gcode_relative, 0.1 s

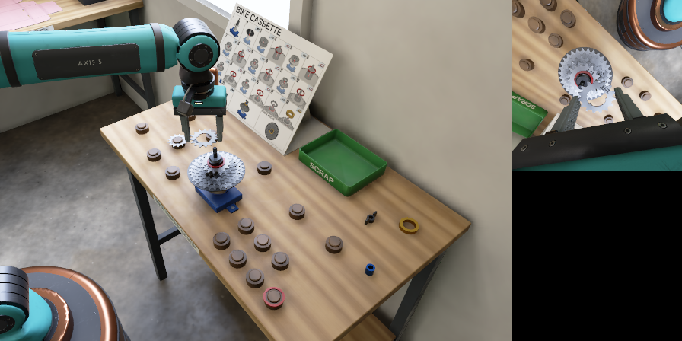R 578 -242 178, 0 0 -100, -68 73 0, 63. Base. Camera 97 -847 789, 54 49 -69, 68 -73 0

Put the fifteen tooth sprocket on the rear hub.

G91 G1 X0.4 Y-5.0 Z-9.9 A0.0 B0.0 C0.2 S52.9
